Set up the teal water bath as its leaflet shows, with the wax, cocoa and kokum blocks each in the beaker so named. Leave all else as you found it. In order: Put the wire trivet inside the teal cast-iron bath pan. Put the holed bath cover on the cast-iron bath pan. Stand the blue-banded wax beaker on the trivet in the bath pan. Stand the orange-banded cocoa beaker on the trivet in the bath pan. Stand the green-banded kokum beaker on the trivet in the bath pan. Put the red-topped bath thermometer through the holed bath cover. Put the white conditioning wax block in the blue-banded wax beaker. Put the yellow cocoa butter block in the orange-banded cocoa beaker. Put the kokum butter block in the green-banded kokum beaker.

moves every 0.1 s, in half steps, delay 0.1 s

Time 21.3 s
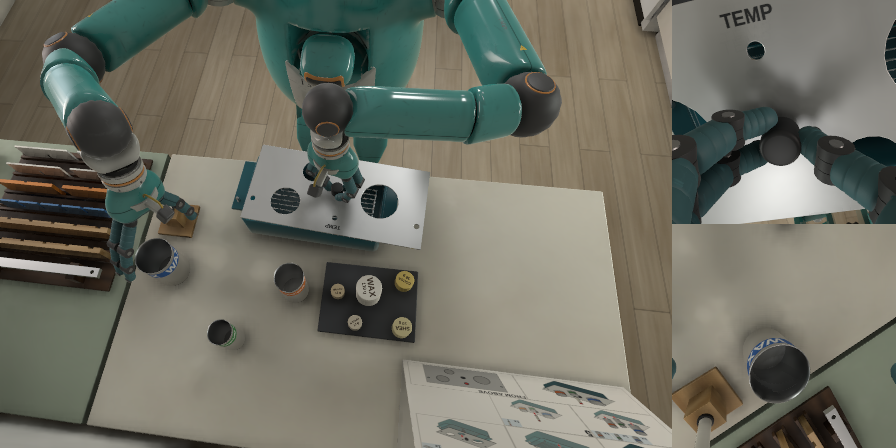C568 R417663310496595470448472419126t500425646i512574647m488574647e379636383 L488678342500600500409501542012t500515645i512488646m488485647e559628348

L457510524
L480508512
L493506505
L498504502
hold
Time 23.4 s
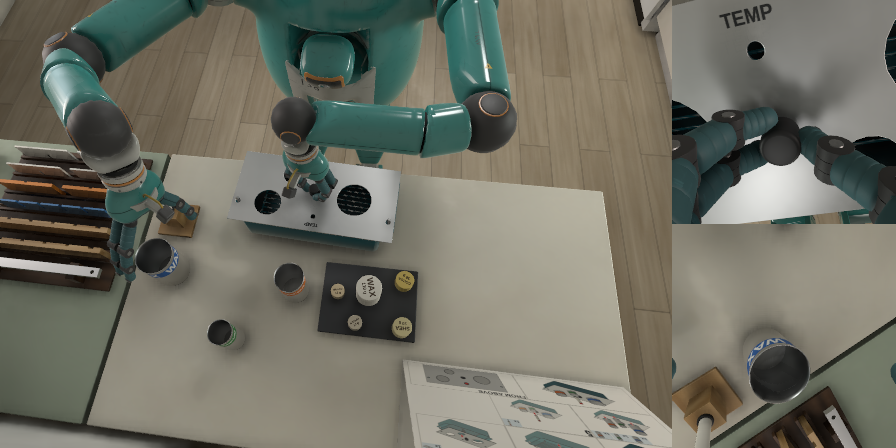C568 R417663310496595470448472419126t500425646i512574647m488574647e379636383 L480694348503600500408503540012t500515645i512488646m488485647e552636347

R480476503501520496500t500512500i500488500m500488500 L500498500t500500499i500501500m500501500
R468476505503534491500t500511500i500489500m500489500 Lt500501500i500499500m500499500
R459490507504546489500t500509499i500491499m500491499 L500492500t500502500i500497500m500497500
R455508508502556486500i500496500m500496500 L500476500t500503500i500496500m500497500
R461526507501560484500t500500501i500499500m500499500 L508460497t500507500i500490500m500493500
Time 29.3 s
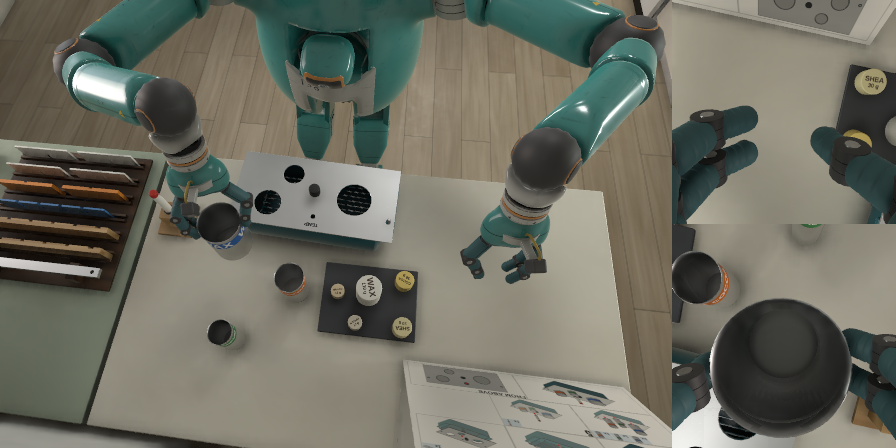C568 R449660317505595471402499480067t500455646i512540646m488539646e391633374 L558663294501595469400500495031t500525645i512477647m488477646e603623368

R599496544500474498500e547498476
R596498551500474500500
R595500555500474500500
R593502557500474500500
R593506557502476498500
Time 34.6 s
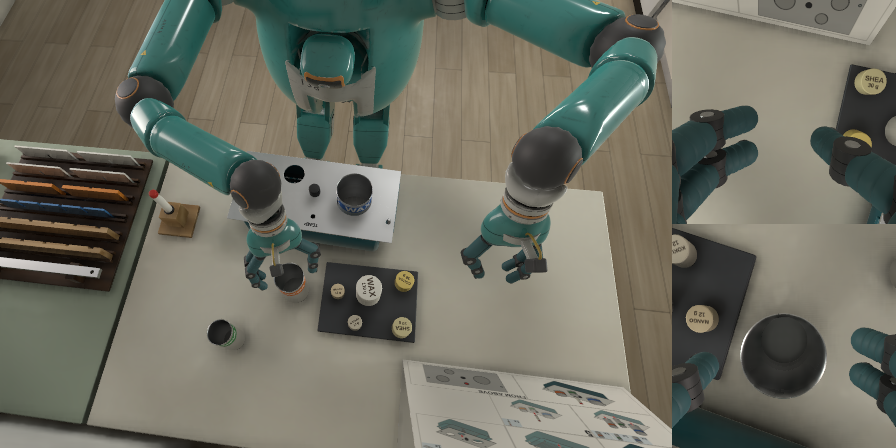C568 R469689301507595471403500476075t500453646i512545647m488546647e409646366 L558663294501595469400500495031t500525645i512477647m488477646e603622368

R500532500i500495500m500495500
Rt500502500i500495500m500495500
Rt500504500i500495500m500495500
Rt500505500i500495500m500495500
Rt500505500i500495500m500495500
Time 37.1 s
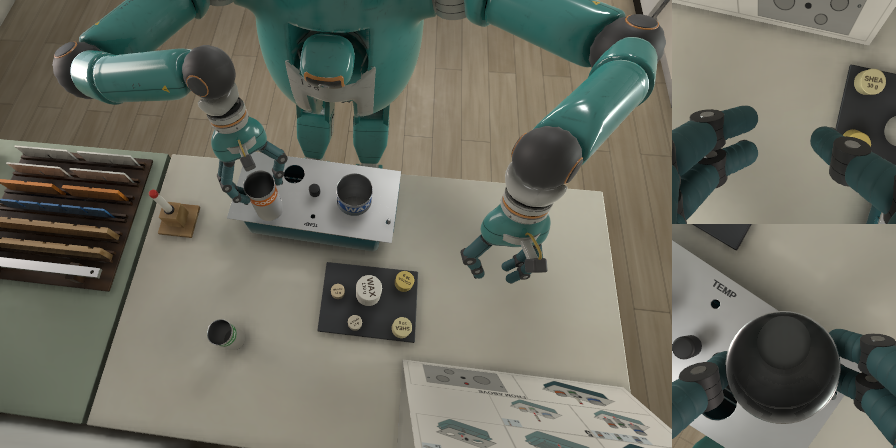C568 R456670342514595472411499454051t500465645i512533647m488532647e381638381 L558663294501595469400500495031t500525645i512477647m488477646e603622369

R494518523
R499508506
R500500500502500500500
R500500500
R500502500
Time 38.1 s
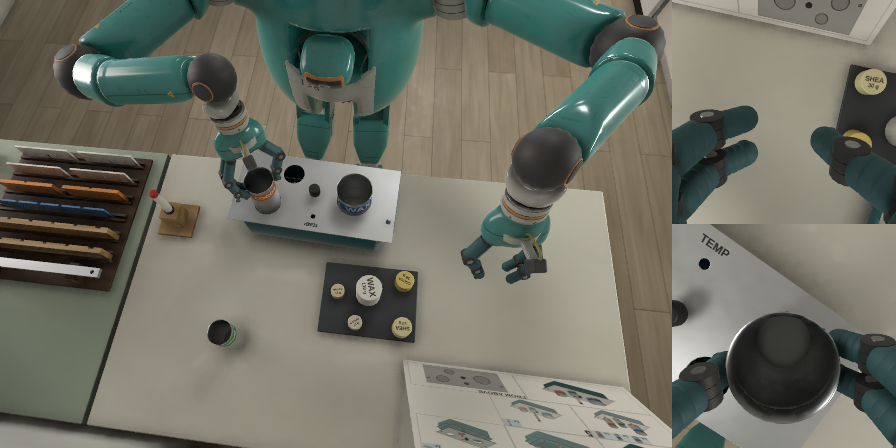C568 R454679345512596477411500453051t500465645i512533647m488532647e380643383 L558663294501595469400500495031t500525645i512477647m488477646e603622369

R500556502
R500546500
R500532500
R500516500
hold
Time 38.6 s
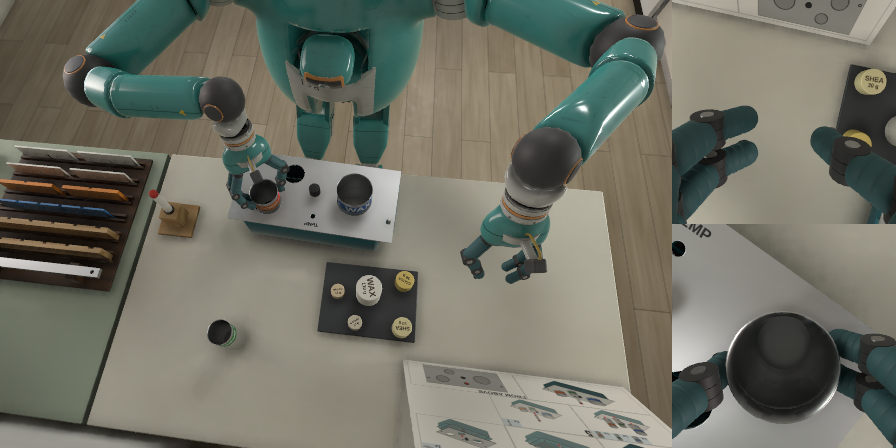C568 R454689345512596476412499453051t500465645i512533647m488532647e379649384 L558663294501595469400500495031t500525645i512477647m488477646e603622369

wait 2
Rt500508499i500494499m500494499
R500500500t500499500i500499500m500499500
R500498500t500498500i500501500m500502500
R500494498t500498500i500503500m500503500
R500476498t500497500i500504500m500504500
R500458498t500493500i500509500m500509500
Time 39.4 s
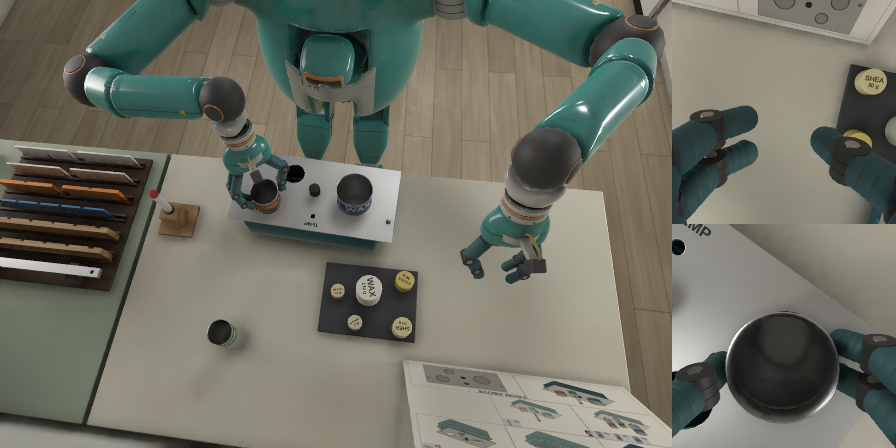C568 R454688345512596477412500453056t500462645i512535647m488534647e379648384 L558663294501595469400500495031t500525645i512477647m488477646e603622368

R496456489500502500500t500493500
R493464471500504500500t500496500m500506500
R488472443498510500500
R483480422496514499500
R478488408496518499500
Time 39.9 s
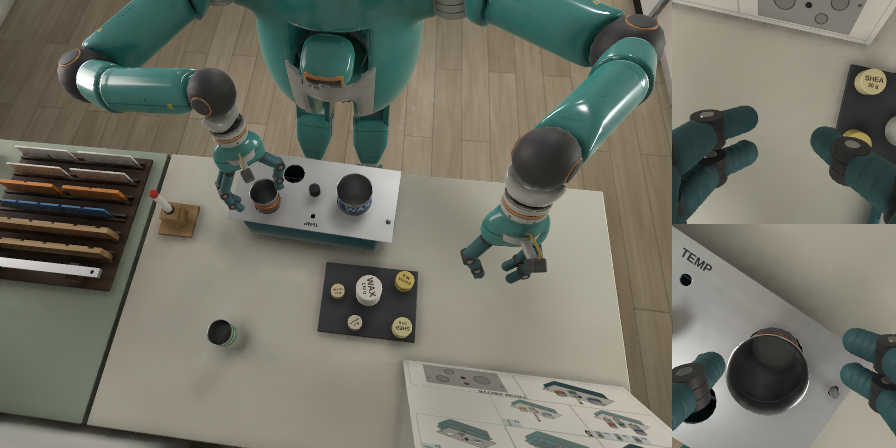C568 R453679338511596475410499457070t500456645i512543647m488542647e381643382 L558663294501595469400500495031t500525645i512477647m488477646e603622369

R477494402496520499500e523490480
R477498400494522499500e527490479
R477500400494522499500e530494477
R477500400494522499500e536496476
R479504400494522499500e542496473
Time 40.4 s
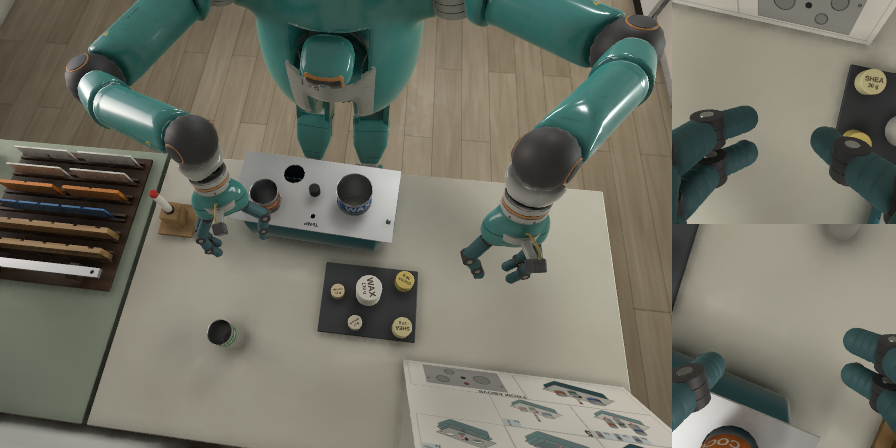C568 R446677310507595470403500476070t500456645i512543647m488543647e390641375 L558663294501595469400500495031t500525645i512477647m488477646e603622368

R479502400494522499500
R479504402494522499500
R478506404494518501500
R481510412494514501500
R487514433
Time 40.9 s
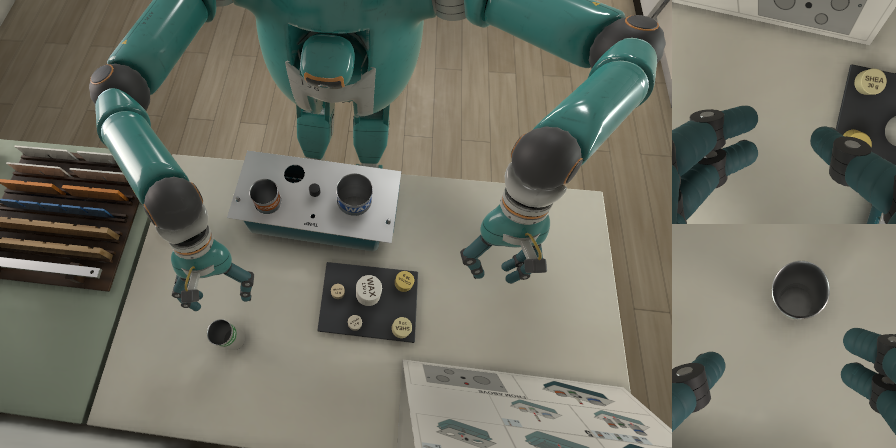C568 R440678286502594466400500494070t500456645i512543647m488543647e402639368 L558663294501595469400500495031t500525645i512477647m488477646e603622368

R491518457
R494512479
hold
hold
hold
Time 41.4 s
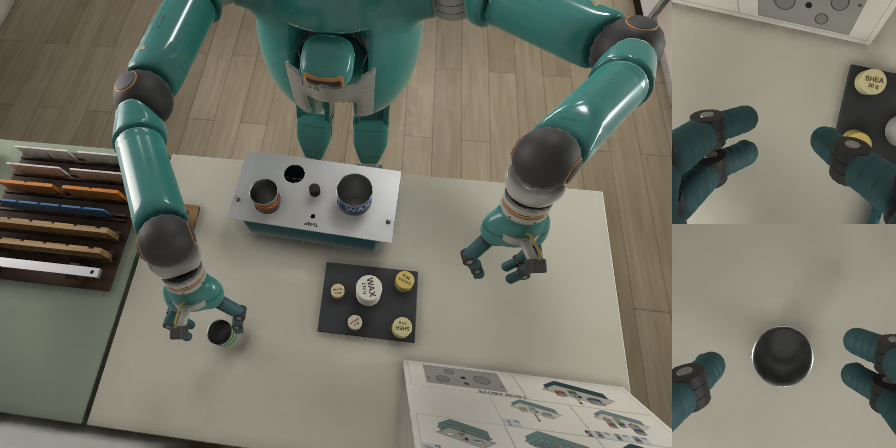C568 R438681275501594465400500497070t500456645i512543647m488543647e412639365 L558663294501595469400500495031t500525645i512477647m488477646e603622368

R502528500500502500500t500504500i500496500m500496500
R502552502t500505500i500495500m500495500
R502562502t500505500i500495500m500495500
R500552500498500500500t500505500i500495500m500495500
R500532500t500505500i500495500m500495500
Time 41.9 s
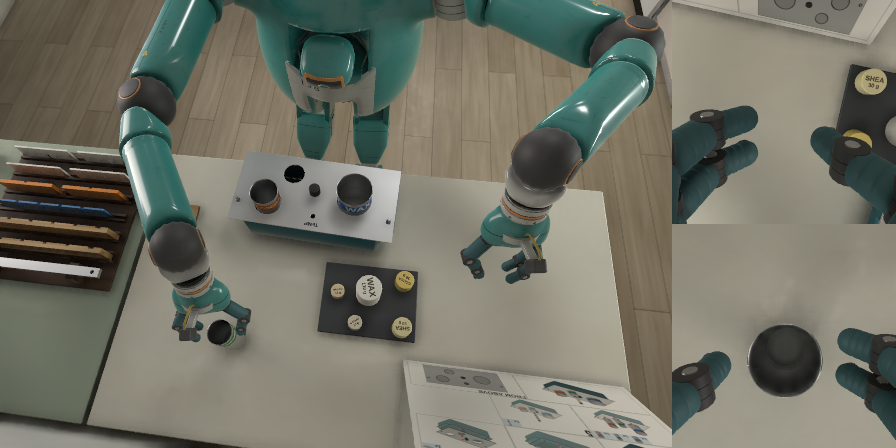C568 R438690276501594465400500498062t500460645i512539647m488539647e411644365 L558663294501595469400500495031t500525645i512477647m488477646e603623368

Rt500505500i500495500m500495500
Rt500505500i500495500m500495500
R500500500t500505500i500495500m500495500
Rt500505500i500495500m500495500
Rt500505500i500495500m500495500
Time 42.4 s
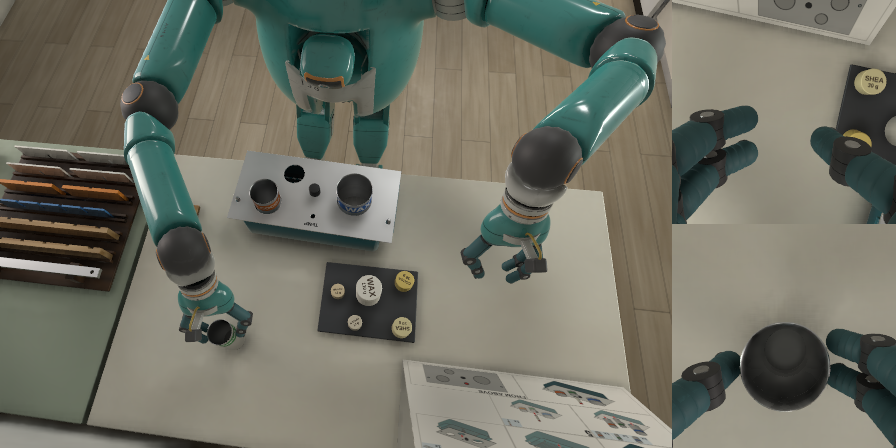C568 R438694276501593464400500498047t500468646i512531647m488531647e411646366 L558663294501595469400500495031t500525645i512477647m488477646e603622368

Rt500505500i500495500m500495500
Rt500501500i500495500m500495500
Rt500503499i500497499m500497499
Rt500509497i500494498m500494498
Rt500515496i500491497m500491497
hold
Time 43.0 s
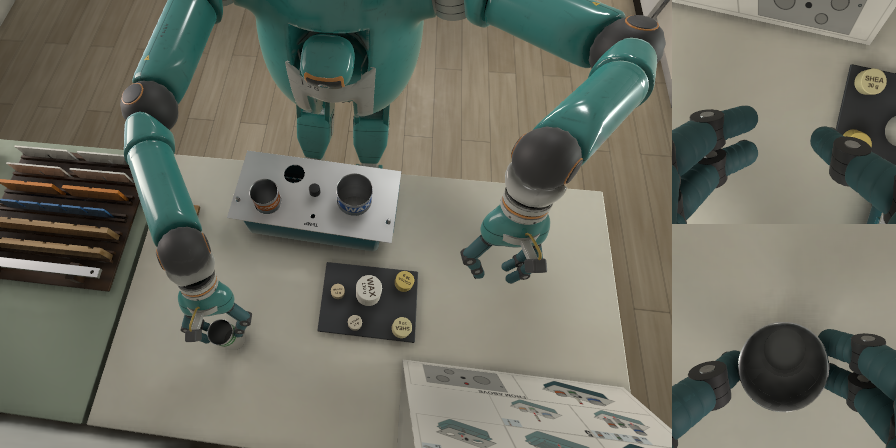C568 R438694276501593464400500498040t500471645i512527647m488527647e411646366 L558663294501595469400500495031t500525645i512477647m488477646e603622368

R500494500i500490498m500490498
R500472502e498478500
R503444506e494464499
R510418521500496500500
R517414542502494500500
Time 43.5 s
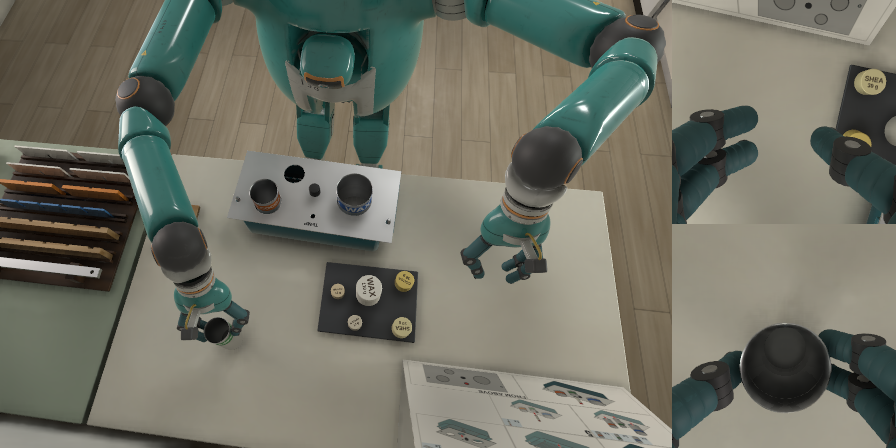C568 R439686277501593464400500497039t500472645i512527647m488527647e409640366 L558663294501595469400500495031t500525645i512477647m488477646e603622368

R525414561500492500500
R532430578500490500500
R536450589502490500500
R540464595502492500500e459488519
R543474598502490500500
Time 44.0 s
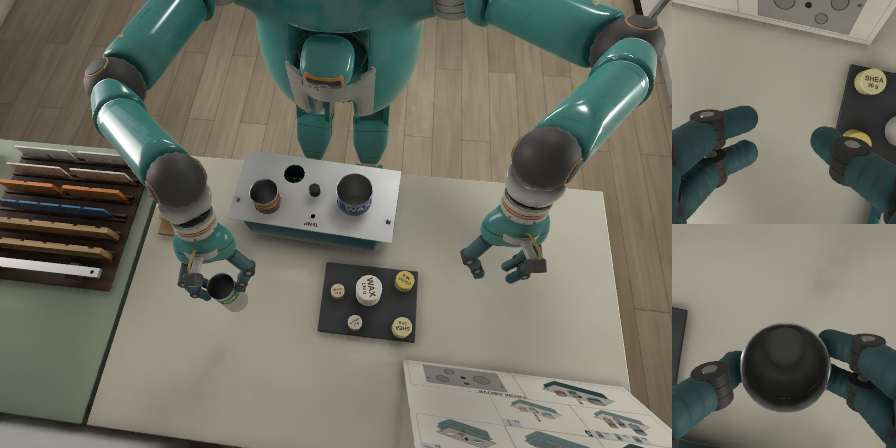C568 R446668293503593464401500490039t500472645i512527647m488527647e399636370 L558663294501595469400500495031t500525645i512477647m488477646e603622368

R542478602502490500500
R540478603502490500500
R538478603502490500500
R534474604504490497500
R530470602502490498500e484466513
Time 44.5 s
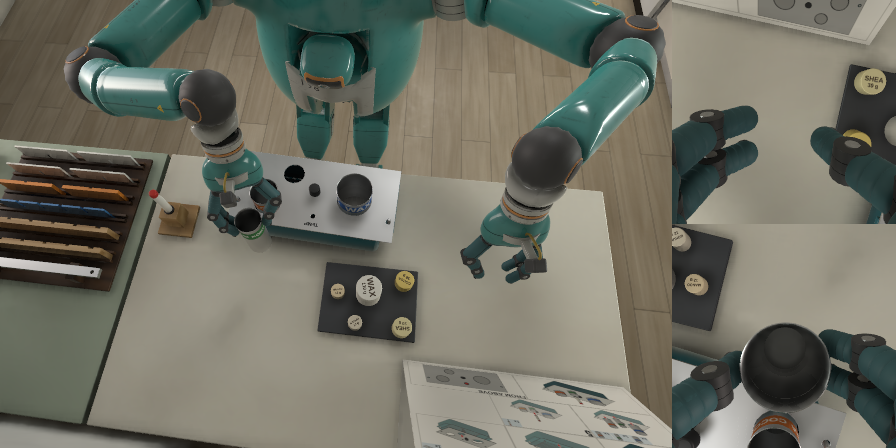C568 R457661321506593464402499481039t500472645i512527647m488527647e391634374 L558663294501595469400500495031t500525645i512477647m488477646e603622368

R528474605502490500500e484452515
R528482607502490500500e494462511
R530500602502490500500e495470509
R529518597504492499500e497472507
R522544579504494499500e500496500
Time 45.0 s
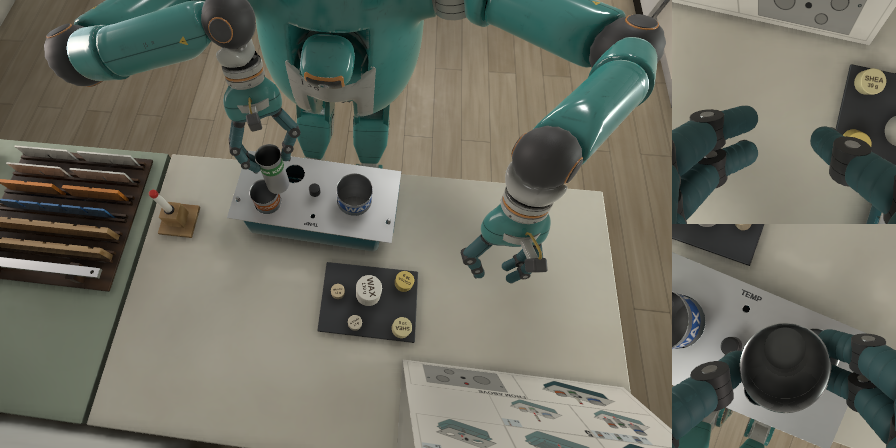C568 R465657351510593465404499471039t500472645i512527647m488527647e388624377 L558663294501595469400500495031t500525645i512477647m488477646e603622368

R516562556502496500500e501522494
R510566533
R505556515
R503534506
hold
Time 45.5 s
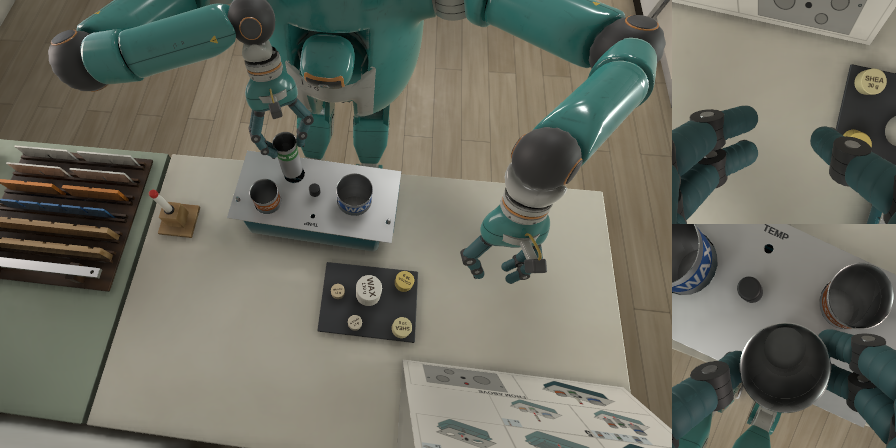C568 R468672362511593466405500469039t500472645i512527647m488527647e389630376 L558663294501595469400500495031t500525645i512477647m488477646e603622368

hold
hold
R500510498502500502500
R502522500505500503500
R502534500
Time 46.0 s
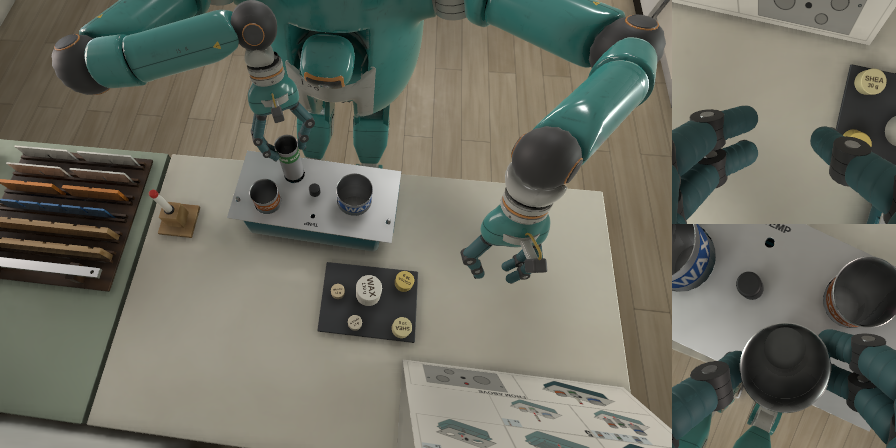C568 R468674362510594467405499469039t500472645i512527647m488527647e389632376 L558663294501595469400500495031t500525645i512477647m488477646e603622368

R502540500500498502500
R500550502
R500554502500500500500
R500546500
R500532500
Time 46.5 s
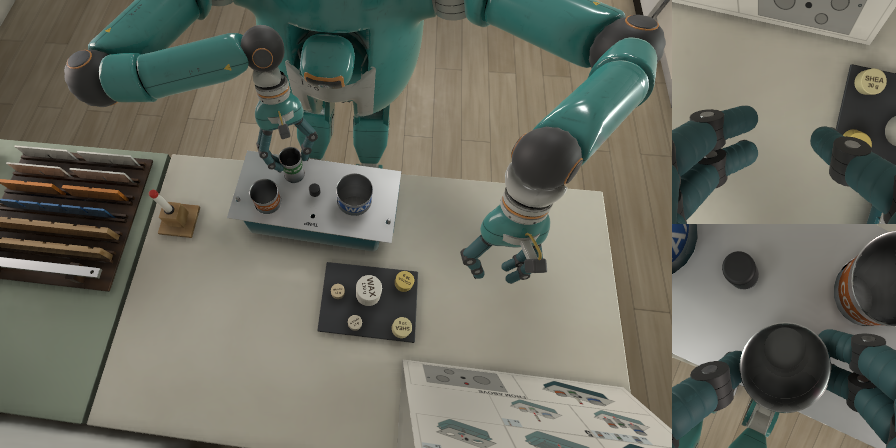C568 R468686362509594468405499469039t500472645i512527647m488527647e389640375 L558663294501595469400500495031t500525645i512477647m488477646e603622368

R500516502
hold
hold
Rt500507499i500495499m500495499
R500498500t500499500i500499500m500499500
R500496500t500499500i500502500m500502500
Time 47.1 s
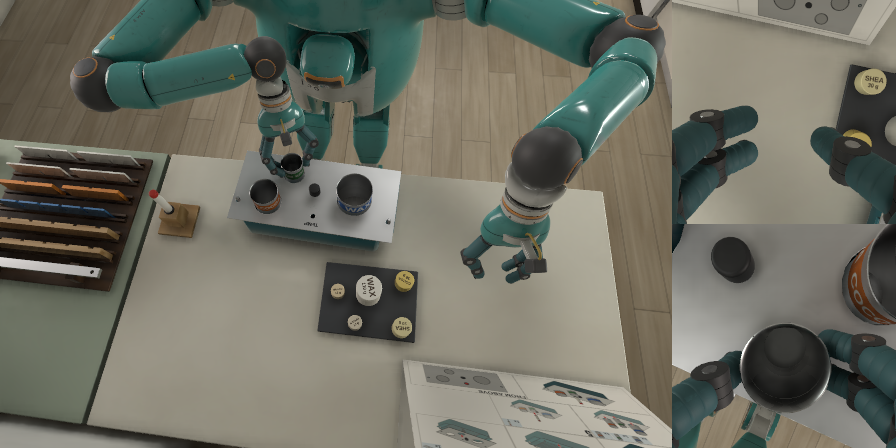C568 R469689362509594468405499469039t500471645i512528647m488527647e389641375 L558663294501595469400500495031t500525645i512477647m488477646e603622368

R500492498t500498500i500503500m500503500
R500476498t500497500i500504500m500504500
R498462498t500495500i500505500m500505500
R487462498t500496500
R472468493502504502500
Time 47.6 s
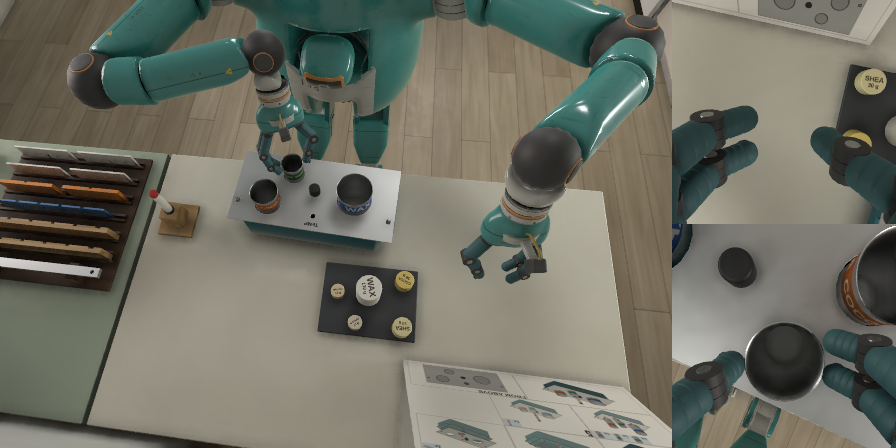C568 R468683362509594468405499469049t500466646i512532647m488532647e388637376 L558663294501595469400500495031t500525645i512477647m488477646e603622368

R447472485506512501500
R425474476511520502500
R410478473515526504500
R404480470517530503500e444476554
R402484470516532501500
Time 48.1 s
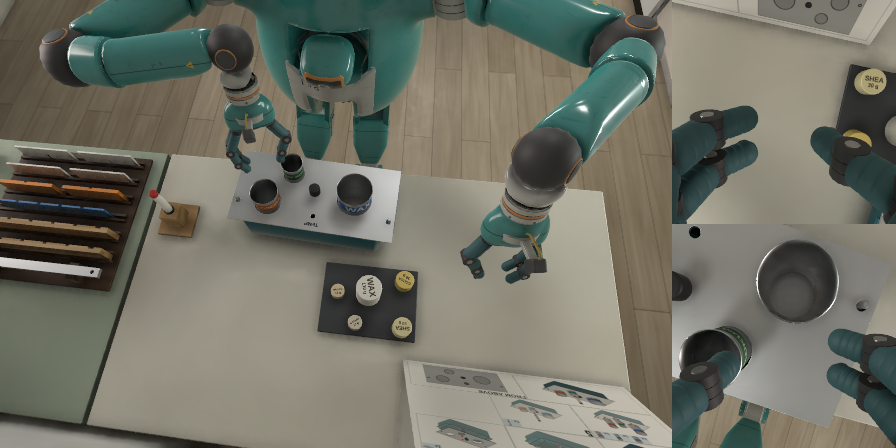C568 R450676357503597476401499485052t500465646i512534647m488534647e375632388 L558663294501595469400500495031t500525645i512477647m488477646e603622368

R402484470516532501500
R402484470516532499500
R402486470516532499500
R402488470516532499500
R404488470516530497500
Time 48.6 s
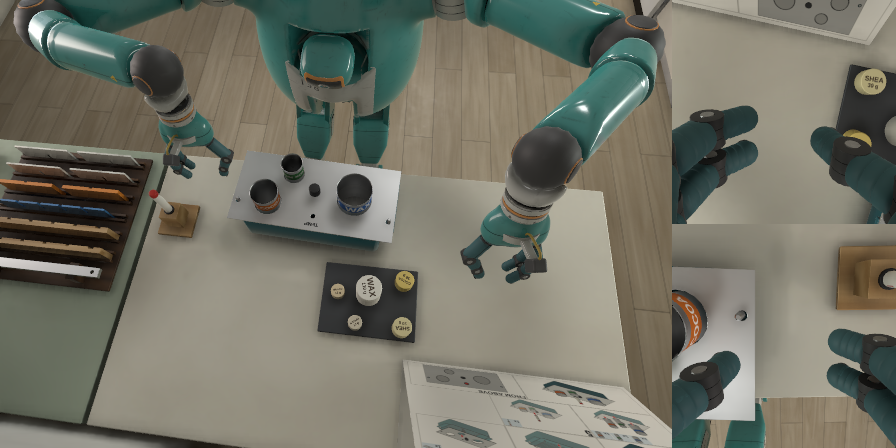C568 R426673350499599489401500511052t500465646i512534647m488534647e366629398 L558663294501595469400500495031t500525645i512477647m488477646e603622368

R406490471512526498500
R410496475510520498500
R432506481
R457512487500504500500
R481510493
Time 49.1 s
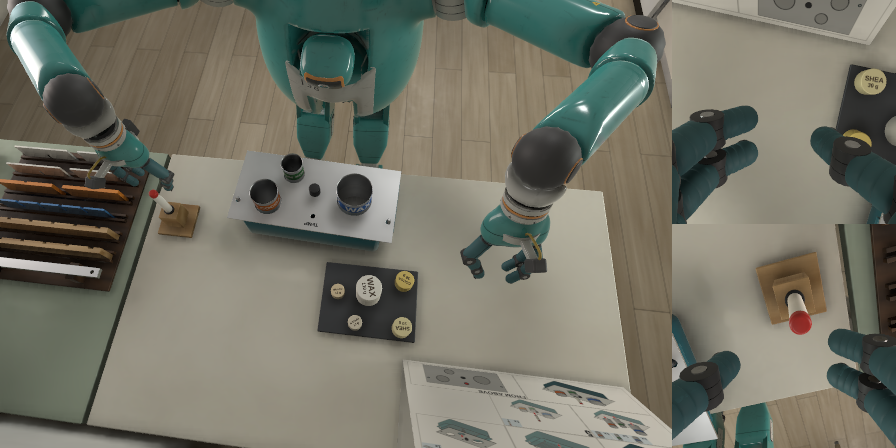C568 R401672343501600500405500531052t500465646i512534647m488534647e362629405 L558663294501595469400500495031t500525645i512477647m488477646e603622368

hold
R500500500500500502500
hold
hold
R502508500t500504500i500496500m500495500
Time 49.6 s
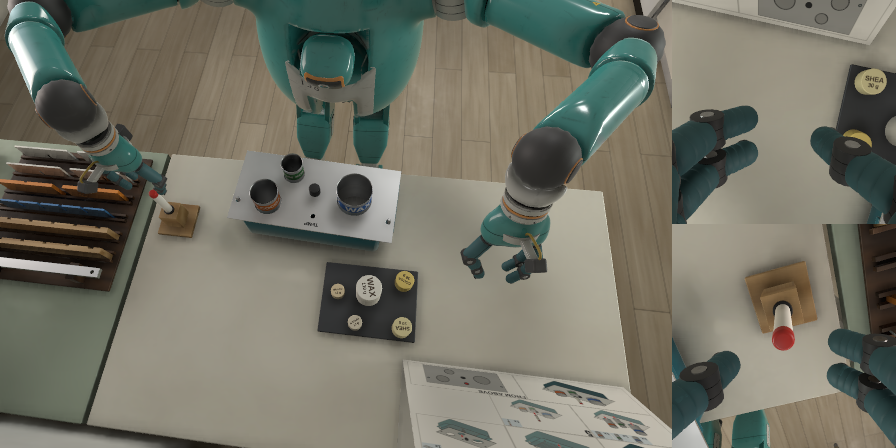C568 R399672342500600500405500532052t500465646i512534647m488534647e362629405 L558663294501595469400500495031t500525645i512477647m488477646e603622368

R502516498t500505500i500495500
R502522498t500505500i500495500m500495500
R502520498t500505500i500495500m500495500
R500520500t500505500i500495500m500494500
R500520500t500505500i500495500m500494500
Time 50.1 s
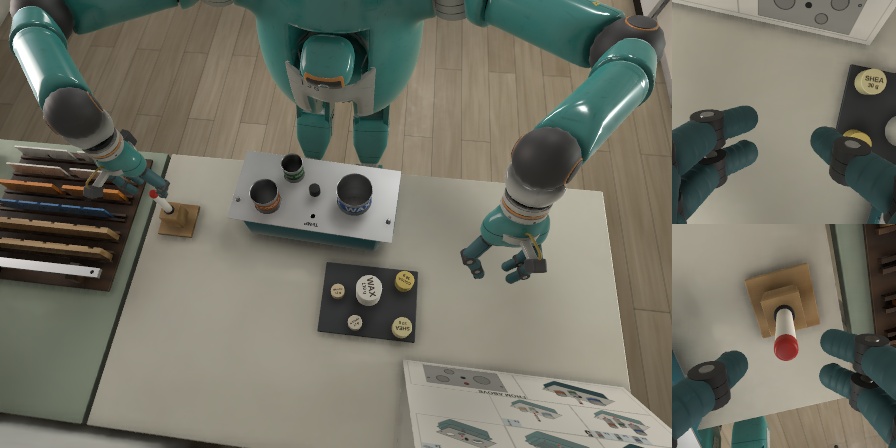C568 R400677342500600500405500532040t500471646i512528647m488528647e362631405 L558663294501595469400500495031t500525645i512477647m488477646e603622368

R500522500t500505500i500495500m500494500
R500522500t500505500i500495500m500494500
R500520500t500505500i500495500m500494500
R500520500t500505500i500495500m500494500
R500520500t500505500i500495500m500494500
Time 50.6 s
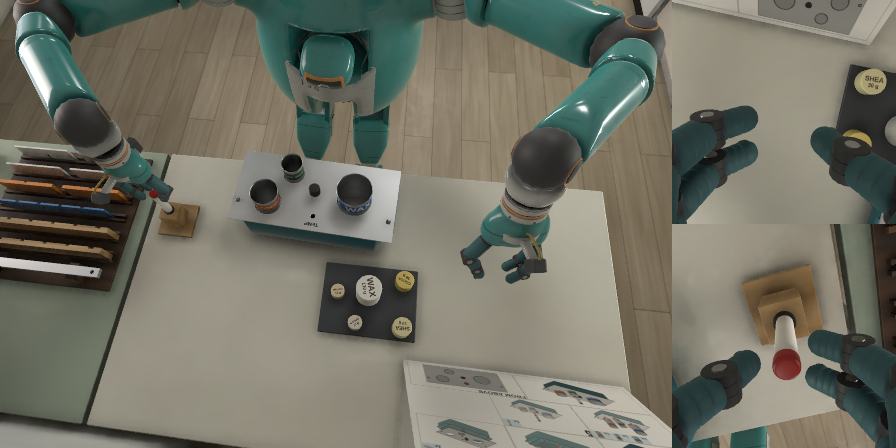C568 R400682342500600500405500532024t500479646i512521647m488519647e362633405 L558663294501595469400500495031t500525645i512477647m488477646e603622368

R500520500t500505500i500495500m500494500e498500502
Rt500505500i500495500m500494500
Rt500505500i500495500m500494500
Rt500505500i500495500m500494500
R500500500t500501500i500494500m500499500
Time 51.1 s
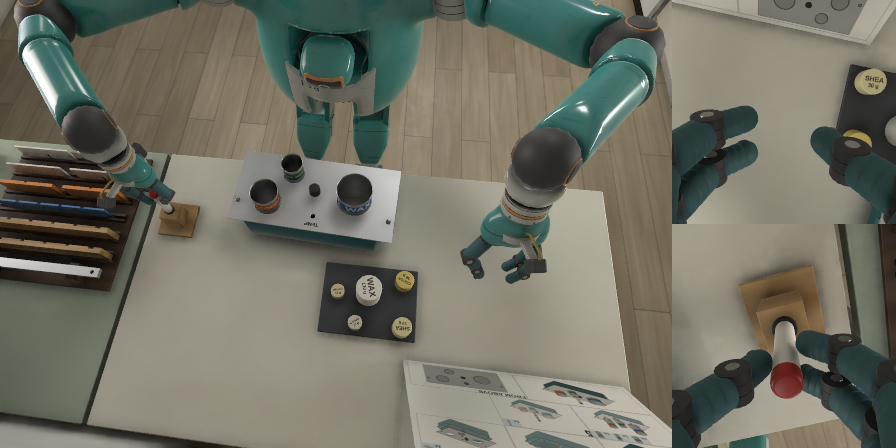C568 R400686342500600500405500532010t500486646i512514647m488511647e362633406 L558663294501595469400500495031t500525645i512477647m488477646e603622368

Ri500494500m500499499
Ri500494500
Rt500506498i500498499m500495498
Rt500511496i500496497m500491497
Rt500512495i500495497m500491497
